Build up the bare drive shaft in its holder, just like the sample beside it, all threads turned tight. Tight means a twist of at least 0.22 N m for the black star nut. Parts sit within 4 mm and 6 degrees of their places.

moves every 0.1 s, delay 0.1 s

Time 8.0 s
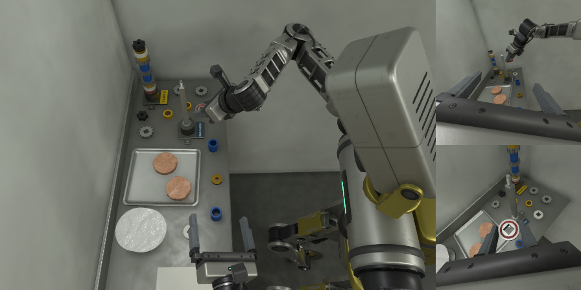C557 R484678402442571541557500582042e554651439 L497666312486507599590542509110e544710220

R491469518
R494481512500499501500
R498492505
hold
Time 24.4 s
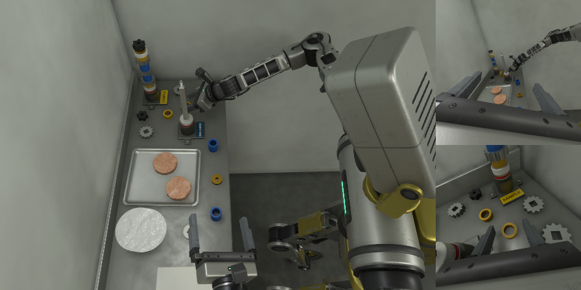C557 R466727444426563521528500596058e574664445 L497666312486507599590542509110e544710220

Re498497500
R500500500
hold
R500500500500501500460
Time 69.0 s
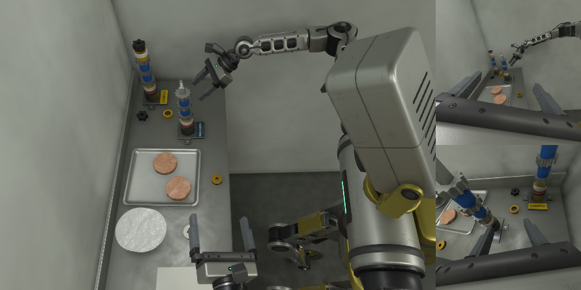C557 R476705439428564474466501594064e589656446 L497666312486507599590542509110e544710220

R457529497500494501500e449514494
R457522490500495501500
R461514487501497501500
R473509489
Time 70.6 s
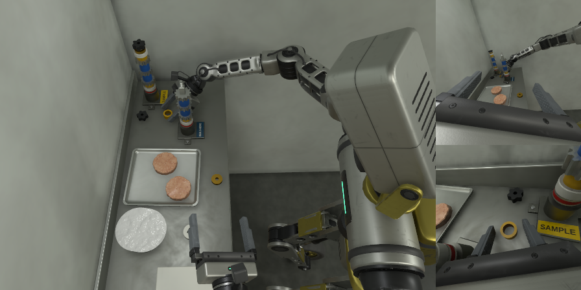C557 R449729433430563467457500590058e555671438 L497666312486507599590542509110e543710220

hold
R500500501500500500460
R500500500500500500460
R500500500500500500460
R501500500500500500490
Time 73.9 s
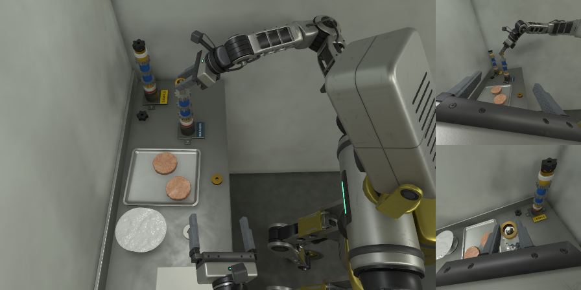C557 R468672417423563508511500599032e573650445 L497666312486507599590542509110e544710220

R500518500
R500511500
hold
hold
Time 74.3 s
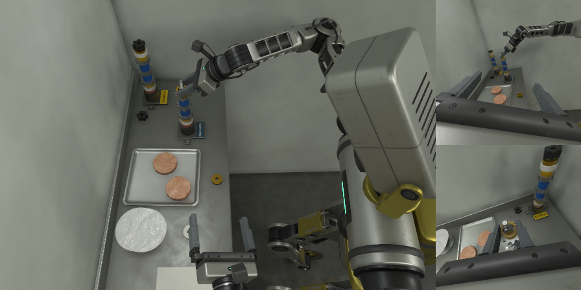C557 R468678417423563508511500599032e574652446 L497666312486507599590542509110e544710220

R500501500
R500501500500500500536
hold
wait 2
R507500498
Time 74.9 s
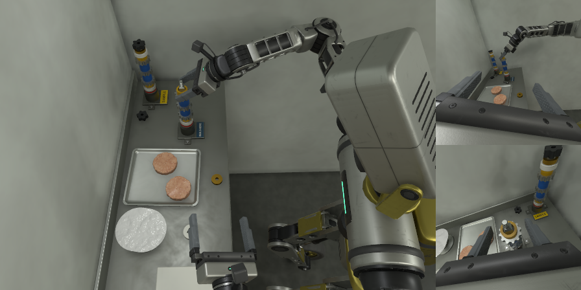C557 R468679417423563508511500599068e574652446 L497666312486507599590542509110e544710220

R519500494
R528505485500498500500
R530513474500493500500
R525520464500489499500
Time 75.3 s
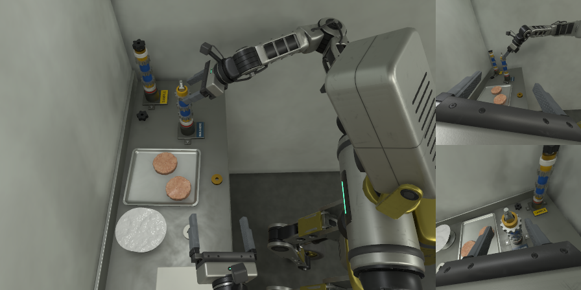C557 R474679415422563508510500599068e580653446 L497666312487507599590542509110e543710220

R518524458500486499500
R511526454500485499500
R507526452500484500500
R504525451500483500500e478501499
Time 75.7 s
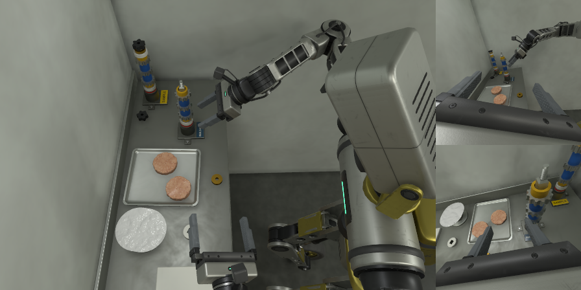C557 R483688399423563495493500600068e582655446 L497666312487507599590542509110e543710220

R502524451500482499500e472501497
R500521451500482499500e467502494
R498520451500483499500e464503492
R497519450500483500500
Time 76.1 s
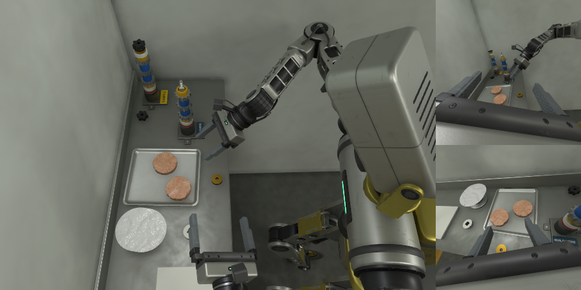C557 R485700375428564473465500594068e570656445 L497666312486507599590542509110e544710220

R496518449500483500500
R495516449500483500500
R494515449500484499500e458504478
R494514450500485499500e459504474
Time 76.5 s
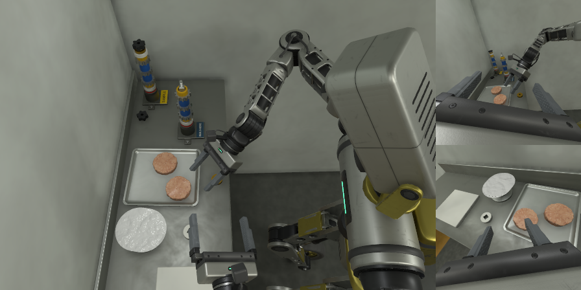C557 R483708352437564456442500581068e552659439 L497666312486507599590542509110e543710220

R492514451500486500500e462507472
R492517457500489500500e467509472
R492519467500494500500e474511474
R494515480
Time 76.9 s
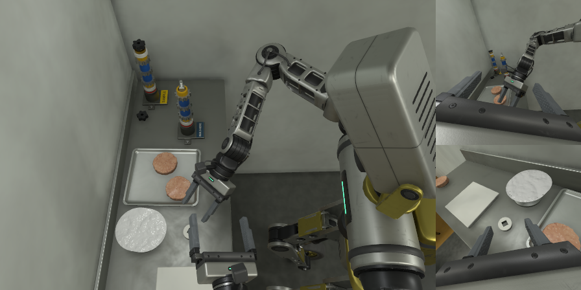C557 R479714331448565444427500568068e535661427 L497666312486507599590542509110e544710220

R498508492
hold
hold
R499499501
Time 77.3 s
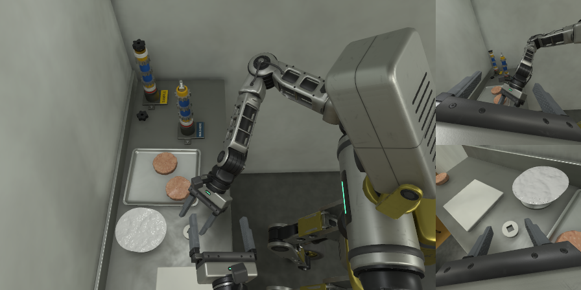C557 R478719326449565443425500567068e531665422 L497666312486507599590542509110e543710220

hold
hold
hold
R497511495500499500500
R494523491
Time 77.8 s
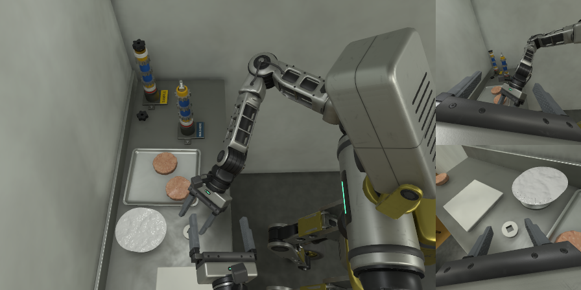C557 R478718326449565443425500567068e531664422 L497666312486507599590542509110e543710220

R495526492
R497521495
R499512498
hold
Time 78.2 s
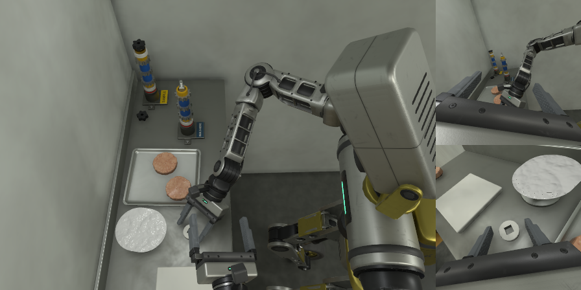C557 R476728323450565443425500566068e529672418 L497666312486507599590542509110e543710220

R500500500
hold
R500500500500500500460
R500500500500500500460
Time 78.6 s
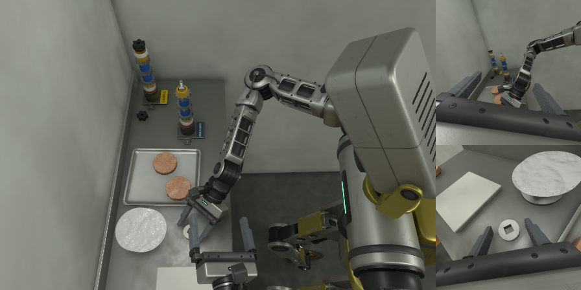C557 R476729323450565443425500566068e530672418 L497666312486507599590542509110e543710220

R500500500500500500460
R500500500500500500490
R500498501500500500490
R504488507500500500490e503489507
R508476514500501500500e507481513
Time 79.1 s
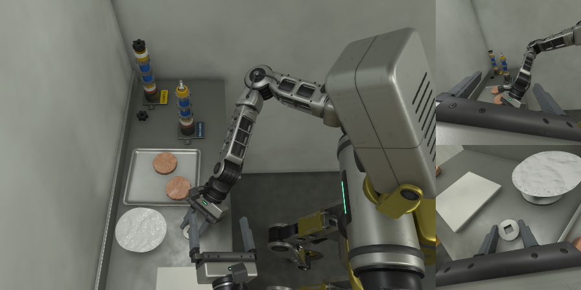C557 R476729323450565443425500566042e530672418 L497666312486507599590542509110e543710220

R508467522500506500500e513479519
R507461528500510500500
R504460532500513500500
R501461535500514500500
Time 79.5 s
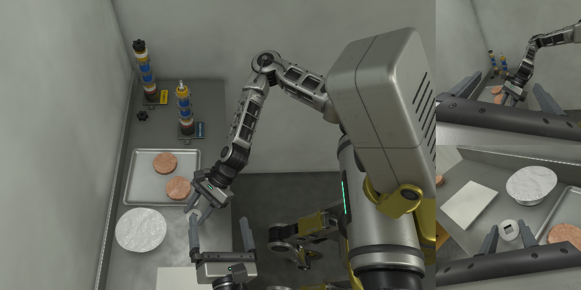C557 R479715332445565447431500572042e535664426 L497666312487507599590542509110e544710220

R498463538500515500500e522480518
R497464539500517500500e521480516
R495465540500518500500
R494467541500518500500
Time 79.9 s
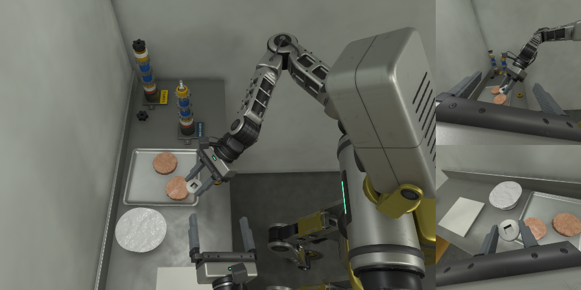C557 R479701346436564459446500584042e545656435 L497666312487507599590542509110e544710220

R493468542500517500500
R492469543501517500500
R492471544501518500500
R492472545500518500500e515489505
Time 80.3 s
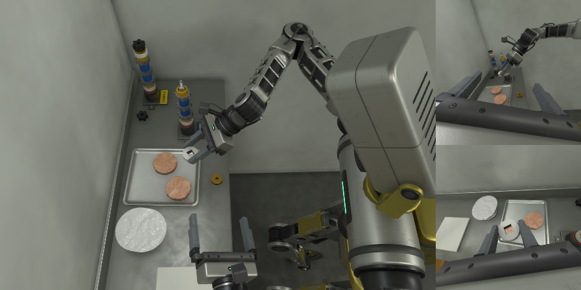C557 R476685367426565480473500596042e554651439 L497666312487507599590542509110e544710220

R491472546500518500500e514489505
R491474547500517500500e513491504
R492476548500516500500e511496503
R492478549500515500500e510499503
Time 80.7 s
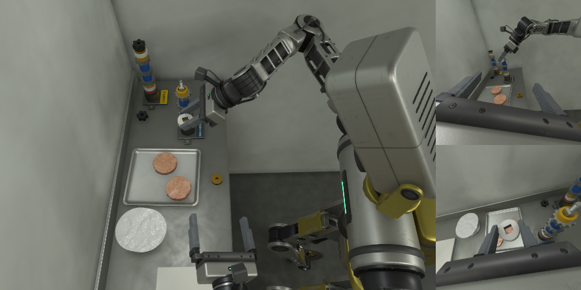C557 R472673387424565500500500600042e561646442 L497666312487507599590542509110e544710220

R492481550500515500500e510498503
R493485549500513500500
R495492542501508500500
R496497532501504500500
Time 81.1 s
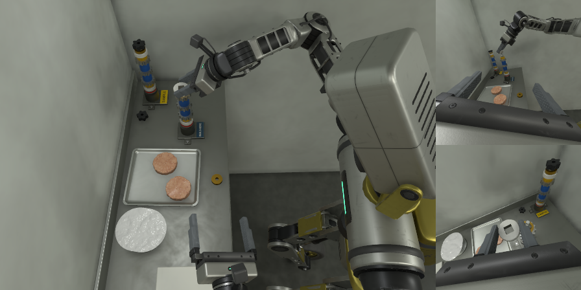C557 R469664409426565516522501598042e565646443 L497666312486507599590542509110e543710220

R498500518
hold
R500500500
hold
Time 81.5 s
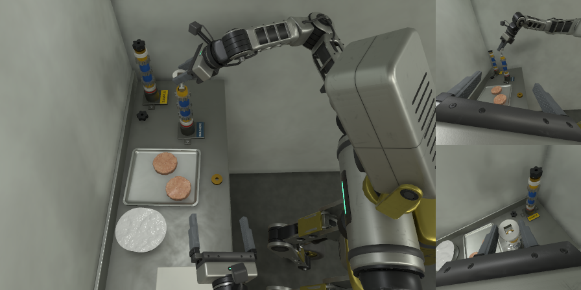C557 R468664417426565519525500597042e568647444 L497666312486507599590542509110e543710220

R500501500
R500504499
R500508499
R500513500
R500516500
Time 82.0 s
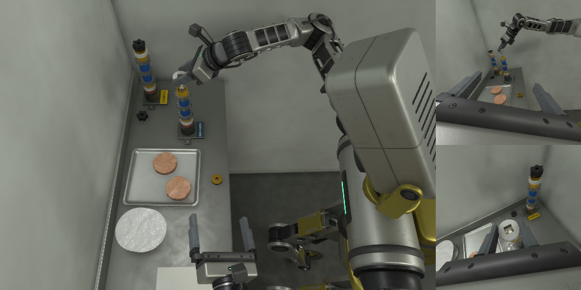C557 R468665417426565519525500597042e568647444 L497666312486507599590542509110e543710220

R500516500
R500514500
R500513500
R500510500
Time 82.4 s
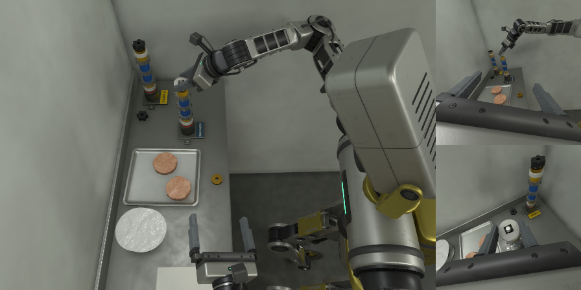C557 R468672417426565519525500597042e569649444 L497666312486507599590542509110e543710220

R501506500
hold
R500500500
hold
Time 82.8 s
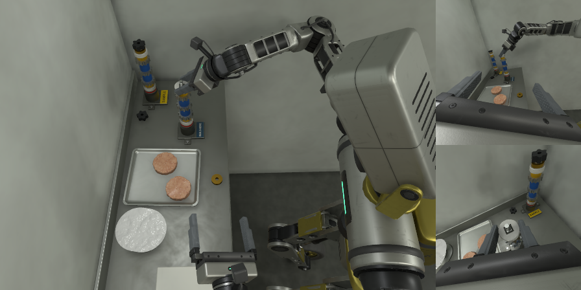C557 R468675417426565519525500597042e570650445 L497666312486507599590542509110e543710220

R500500500500500500518
hold
hold
hold
R502500499
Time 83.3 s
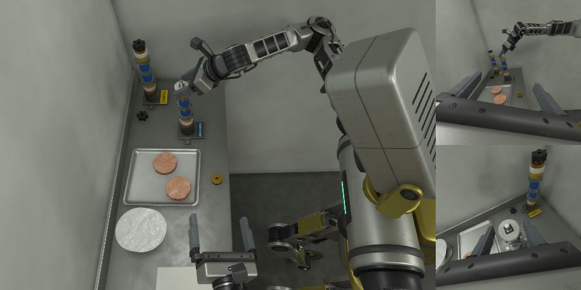C557 R468675417426565519525500597060e569650445 L497666312486507599590542509110e543710220

R514501495500499500500
R528503490500498500500
R535512482500492500500
R535521476500485499500
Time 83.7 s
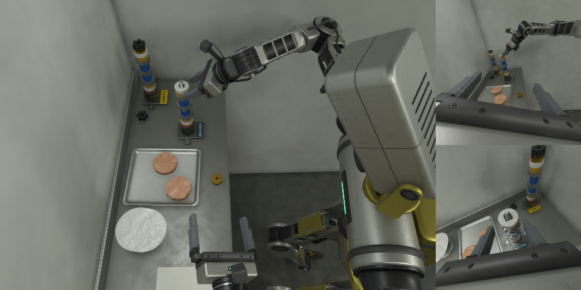C557 R476676414425564517522500598060e574651446 L497666312487507599590542509110e543710220

R530527473500481499500
R524529473500481499500
R519529473500481499500
R516528473500481499500
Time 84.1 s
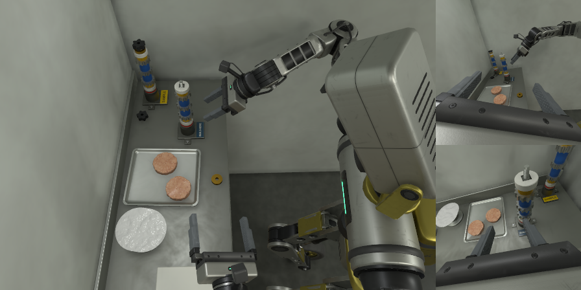C557 R488686404424565499498499600060e588655446 L497666312487507599590542509110e543710220

R514528472499481499500
R513529471499481499500
R512528469500481500500
R511528466500481500500
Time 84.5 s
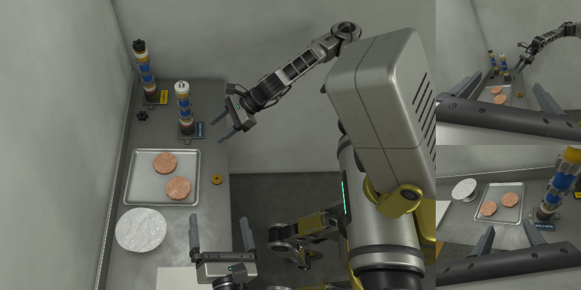C557 R494699392428566477470500595060e592656446 L497666312486507599590542509110e543710220

R509528463500481499500
R507529462500482499500
R502530467500487499500e467505499
R498528475500493500500e468504497
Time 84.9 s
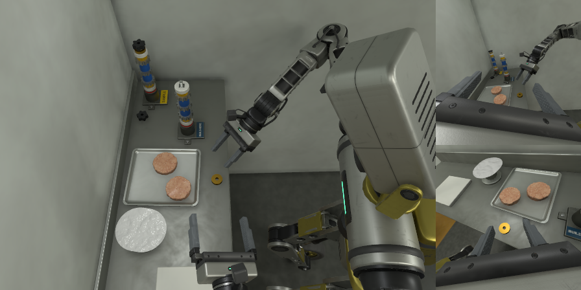C557 R498713374439567457442500582060e584658446 L497666312486507599590542509110e543710220

R498516487500497500500
R500506496
R500500500
hold
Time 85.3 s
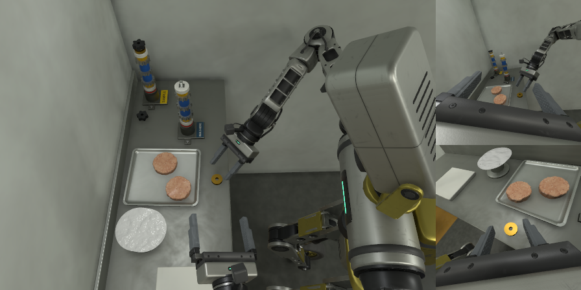C557 R498719369441567454439500579060e575659446 L497666312486507599590542509110e544710220

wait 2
R495511497
R491523494
R493525494
R496521496
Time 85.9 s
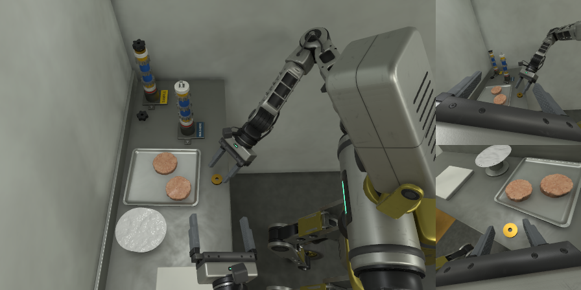C557 R495723367441567454439500579060e571661445 L497666312486507599590542509110e544710220

R499512498
R500504500
hold
hold
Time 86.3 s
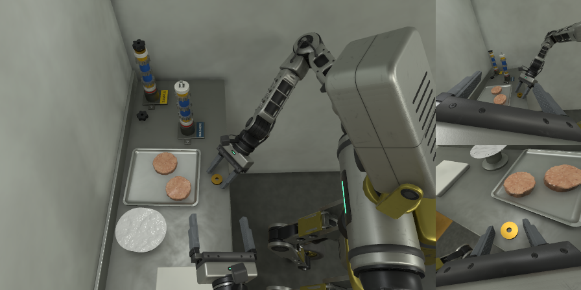C557 R495729366441567454439500579060e568664444 L497666312486507599590542509110e544710220

R500500500500500500460
R500500500500500500460
R500500500500500500460
R500500500500500500490
